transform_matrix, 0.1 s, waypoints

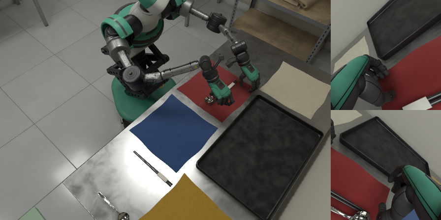R 721 -109 68, 3 0 -100, 100 0 3, 34, tips 15 13 109, 15 80 111, 6 44 74, -10 41 66, -21 39 59. L 748 93 16, 3 -1 -100, -100 1 -3, 37, tips 15 -21 124, 21 -73 125, 4 -73 125, -13 -73 122, -28 -75 109. Base. Camera 1022 -824 1042, -39 42 -82, 73 68 0
right matrix: -0.005 0.999 0.034 0.721 1.000 0.005 -0.001 -0.109 -0.001 0.034 -0.999 0.068; gripper: 0.034; thumb: 0.015 0.013 0.109; index: 0.015 0.080 0.111; middle: 0.006 0.044 0.074; ring: -0.010 0.041 0.066; little: -0.021 0.039 0.059
left matrix: -0.012 -1.000 0.027 0.748 -1.000 0.012 -0.011 0.093 0.011 -0.027 -1.000 0.016; gripper: 0.037; thumb: 0.015 -0.021 0.124; index: 0.021 -0.073 0.125; middle: 0.004 -0.073 0.125; ring: -0.013 -0.073 0.122; little: -0.028 -0.075 0.109
base: 0.000 0.000 0.000

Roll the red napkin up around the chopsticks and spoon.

right matrix: -0.004 0.999 0.033 0.725 1.000 0.004 0.000 -0.112 0.000 0.033 -0.999 0.070; thumb: 0.015 0.013 0.110; ring: -0.010 0.040 0.066; little: -0.021 0.039 0.060
left matrix: -0.012 -1.000 0.027 0.748 -1.000 0.012 -0.011 0.094 0.011 -0.027 -1.000 0.017; index: 0.021 -0.072 0.125; ring: -0.013 -0.072 0.122; little: -0.028 -0.074 0.109
